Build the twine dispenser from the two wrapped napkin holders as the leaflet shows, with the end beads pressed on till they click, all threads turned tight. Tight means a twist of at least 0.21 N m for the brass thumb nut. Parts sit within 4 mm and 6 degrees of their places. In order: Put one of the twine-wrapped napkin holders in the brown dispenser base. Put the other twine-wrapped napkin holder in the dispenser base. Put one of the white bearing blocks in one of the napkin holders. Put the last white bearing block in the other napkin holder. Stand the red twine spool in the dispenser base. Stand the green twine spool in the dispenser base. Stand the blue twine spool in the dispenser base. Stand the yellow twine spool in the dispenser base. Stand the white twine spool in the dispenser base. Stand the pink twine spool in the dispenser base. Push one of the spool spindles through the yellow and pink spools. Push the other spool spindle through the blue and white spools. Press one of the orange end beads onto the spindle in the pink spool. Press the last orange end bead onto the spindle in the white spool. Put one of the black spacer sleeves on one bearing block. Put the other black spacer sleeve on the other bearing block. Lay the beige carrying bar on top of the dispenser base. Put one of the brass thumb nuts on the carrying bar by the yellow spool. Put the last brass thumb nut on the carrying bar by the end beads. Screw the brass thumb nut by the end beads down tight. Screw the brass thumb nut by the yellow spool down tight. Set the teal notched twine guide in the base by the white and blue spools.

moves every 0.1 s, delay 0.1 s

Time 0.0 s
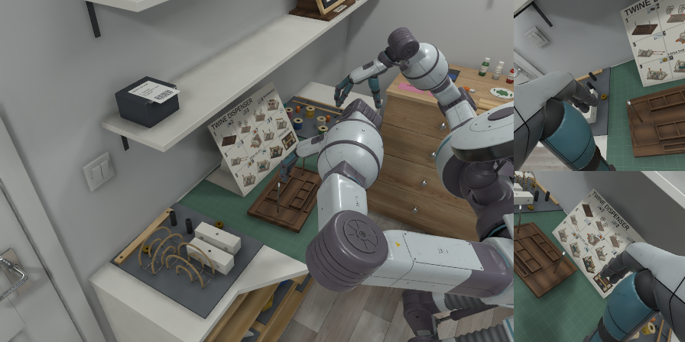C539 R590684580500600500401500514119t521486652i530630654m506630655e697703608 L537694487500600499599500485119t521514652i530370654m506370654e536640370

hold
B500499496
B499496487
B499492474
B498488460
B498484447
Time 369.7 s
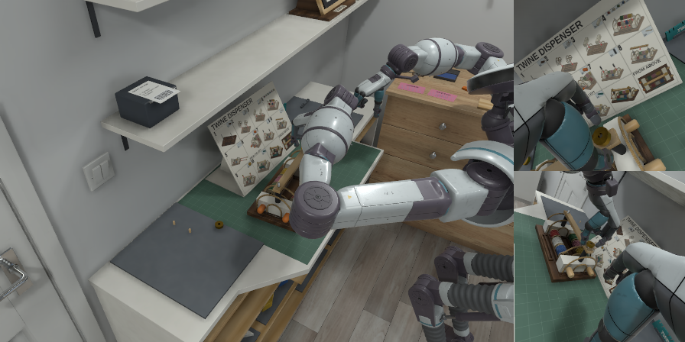C539 R599703593484598494407482469085t521486652i522629653m509554593e733674652 L542715558499600499588500453027t521475653i522409655m508445590e533678435

L498480499m500500502
L488479491
L472489480m500500502
L459502470500499500500e510504460
L453508466e513503457
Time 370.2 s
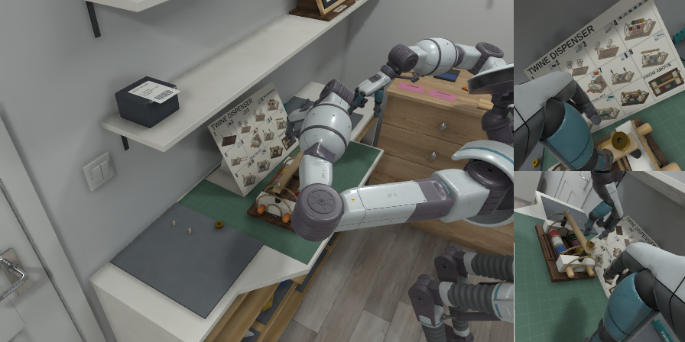C539 R599703593483598494407482469085t521486652i522629653m509554593e733674652 L534709553499600498588500453027t521475653i522409655m509445592e534677431

L452510466500499500500
L453510467500499500500
L454514466500498500500
L454514466
L454516465
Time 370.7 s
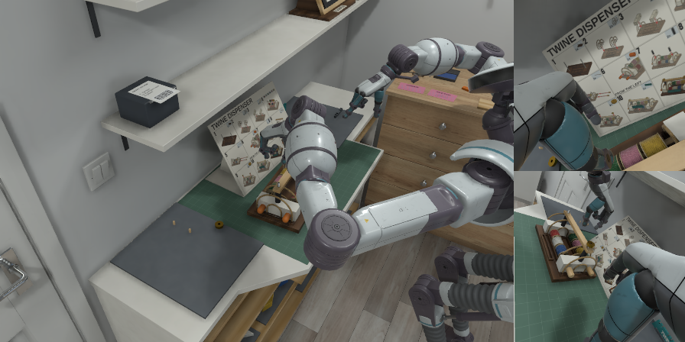C539 R599703593483598494407482469085t521486652i522629653m509554593e734674652 L511715536500600498589499455027t521475653i522409655m509445593e540680412

L455517465501499500500
L456518464
L457520463500498500500
L459521462
L461521463500498501500
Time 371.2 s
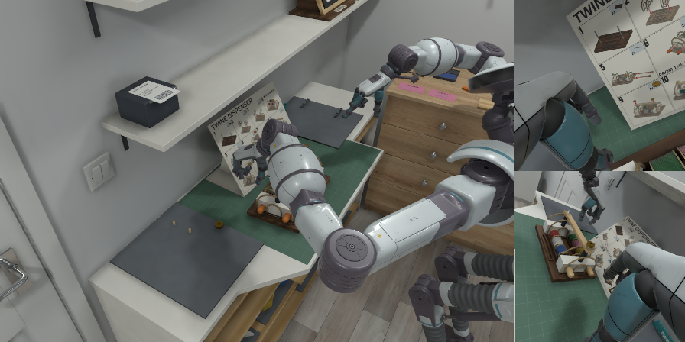C539 R599703593483598494407482469085t521486652i522629653m509554593e734673652 L489724519501600498590499456027t521475653i522409655m509445593e547682398

L462521462
L462521461
L462523460501499500500
L463523460501498500500
L472518470
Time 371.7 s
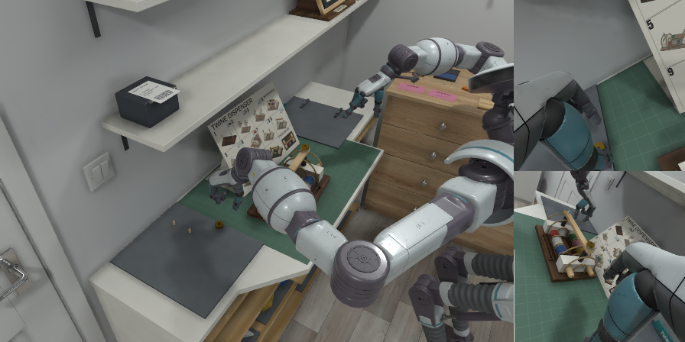C539 R599703593483598494407482469085t521486652i522629653m509554593e734673652 L469735499501600499591499458027t521475653i522409655m509445593e553683390

L486509485
hold
hold
hold
hold
